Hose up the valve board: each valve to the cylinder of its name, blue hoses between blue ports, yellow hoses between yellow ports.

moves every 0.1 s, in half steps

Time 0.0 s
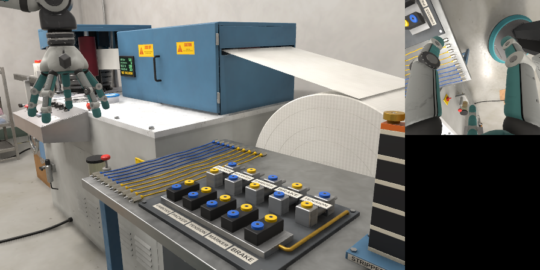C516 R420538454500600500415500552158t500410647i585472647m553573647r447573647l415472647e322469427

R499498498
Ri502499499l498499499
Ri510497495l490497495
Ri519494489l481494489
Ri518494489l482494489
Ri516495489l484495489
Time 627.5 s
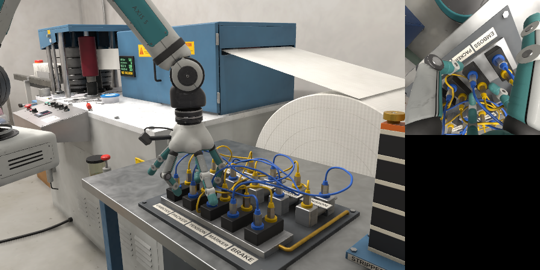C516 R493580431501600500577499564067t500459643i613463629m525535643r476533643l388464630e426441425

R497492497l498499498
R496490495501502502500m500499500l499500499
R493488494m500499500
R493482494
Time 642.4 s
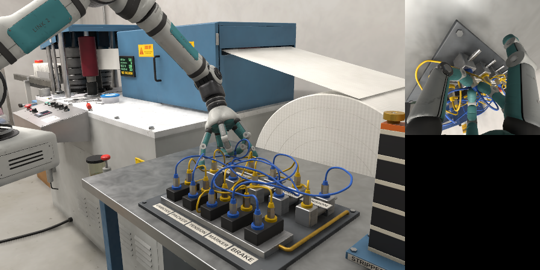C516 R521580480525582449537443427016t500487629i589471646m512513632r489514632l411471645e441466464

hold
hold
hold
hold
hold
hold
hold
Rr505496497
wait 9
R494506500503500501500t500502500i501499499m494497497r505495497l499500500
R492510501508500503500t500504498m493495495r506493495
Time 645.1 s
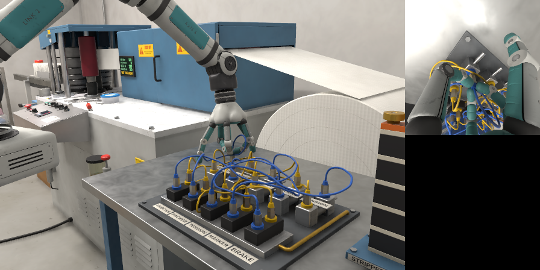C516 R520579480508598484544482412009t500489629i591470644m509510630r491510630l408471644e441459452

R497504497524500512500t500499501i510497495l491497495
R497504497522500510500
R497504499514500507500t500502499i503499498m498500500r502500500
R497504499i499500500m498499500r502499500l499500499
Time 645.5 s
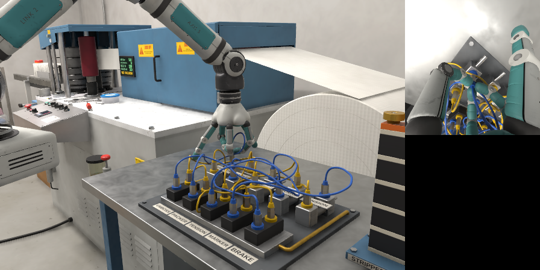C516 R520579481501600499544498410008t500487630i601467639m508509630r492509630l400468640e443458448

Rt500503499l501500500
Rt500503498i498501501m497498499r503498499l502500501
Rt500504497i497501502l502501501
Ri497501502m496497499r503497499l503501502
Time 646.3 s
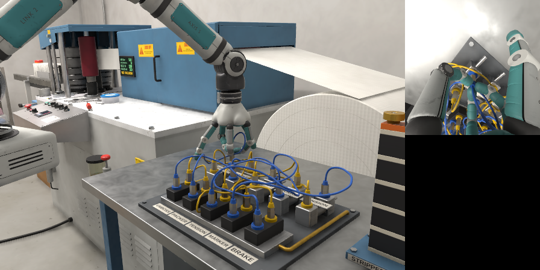C516 R520579481501600499544499410008t500487631i593470643m508509630r492509630l407469643e443458447

R497506497i499501501m495495496r505495496l501501501
R495506493503500501500t500508494i502499499l498500499
R494506492i503499498m494494495r506494495l496499498
R495508493501500502500t500509493i503499498
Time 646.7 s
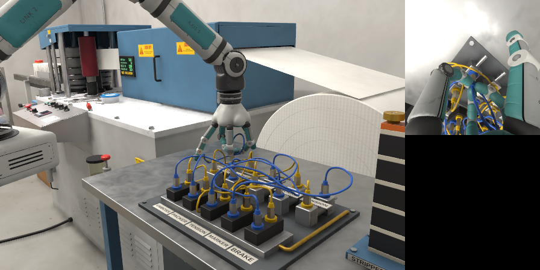C516 R520579480501600500544500410008t500487631i594469642m508509630r492509630l405469642e443458447

R497512497
R495518498t500510492m494493494r506493494
R494520496
R494522496t500511491m493492494r507492494
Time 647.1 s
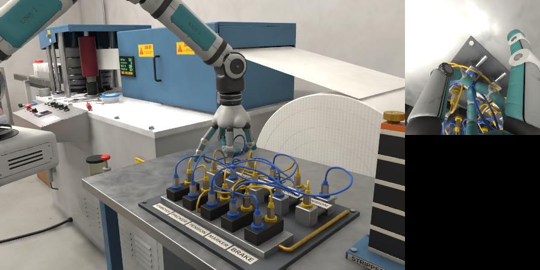C516 R520580480501600500544500410008t500487631i595469642m508509630r492508630l404469642e443458447

R494526496t500512491i499500501l501500501
R493530499
R493530499t500513490i498501501m492491493r508492493l502501501
hold
Rt500514489i498501501m491491492r508491492l502501501
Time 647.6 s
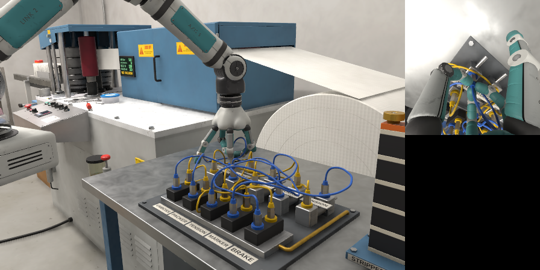C516 R520581480501600500544500410008t500487631i593470643m508509629r492508629l407470643e444459447

hold
Rt500514488i498500501m491490491r509490491l502500501
R495518498
R495508498501500502500t500515487i497501501m490489491l503501501
R497500499500500500500
R497498499
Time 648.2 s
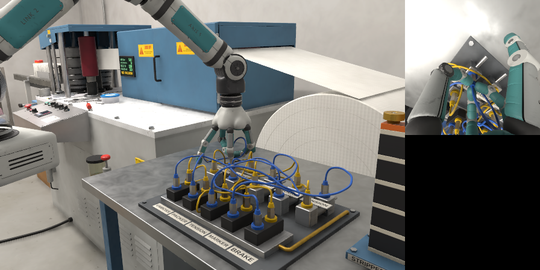C516 R520581480501600500544500410008t500488632i590471644m508509630r492508630l410471644e443459447

R496496500t500513489i501500500m492491492r508491492l499500500
Rt500501500i508497496m500502502r500502502l491497495
Rt500482508i517494489m511517510r489518510l486495491
Rt500471511i517495489m516524512r484525512l483494489
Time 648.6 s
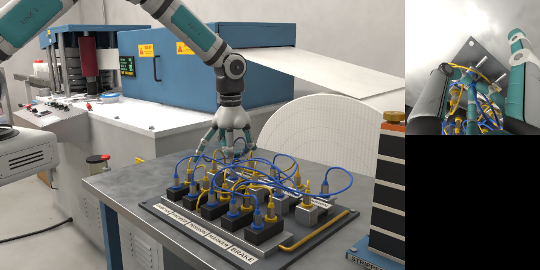C516 R520580480501600500544500410021t500481636i600467639m511514635r489514635l401468639e443458447

Rt500472510i513496491m518527512r481527512l485495489
Rt500485505i508498494m510515506r488517506l489497492
Rt500495501i506498495m504505501r493510502
R499498498r499501500l496499496
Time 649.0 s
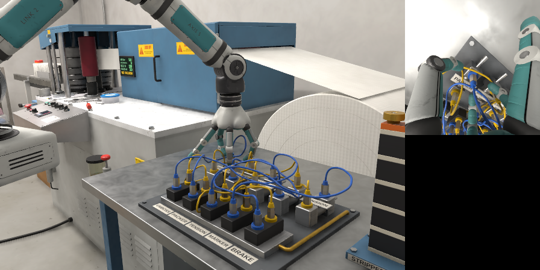C516 R520581480501600500544500410068t500459644i611464631m524534643r474536644l389464631e443458447

Rr501498499l497499497
hold
Rr502498500
R497496499
hold
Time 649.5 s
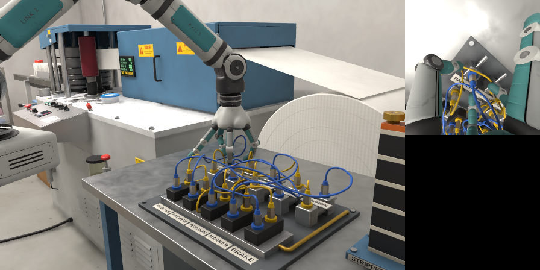C516 R520580480501600500544500410066t500459643i613463629m524533643r476534643l389464631e443458447

R499494498
R500490500
R500488500
R497486499
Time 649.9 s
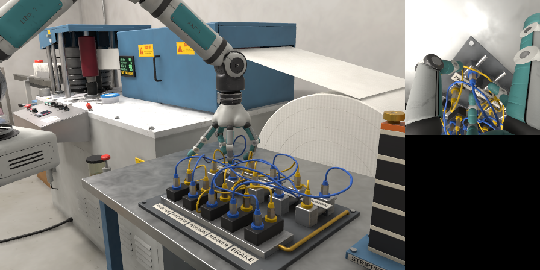C516 R520579480501600500544500410066t500459643i613463629m524533643r476533643l389464631e443458447

R497480499501500502500
R497476499
R499478498
R499478498
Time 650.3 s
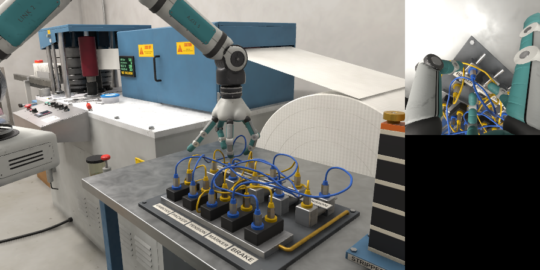C516 R520575480500600501544501410066t500459643i613463629m524533643r476533643l389464631e441456446

R498474501
R497470499
R497464499
R499458498
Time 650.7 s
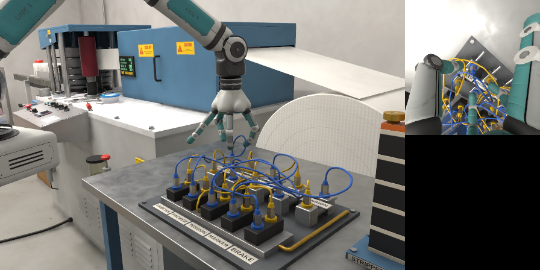C516 R520568480500600501544501410066t500459643i613463629m524533643r476533643l389464631e439454445

R499452498
R499446498
R497442499
R497442499
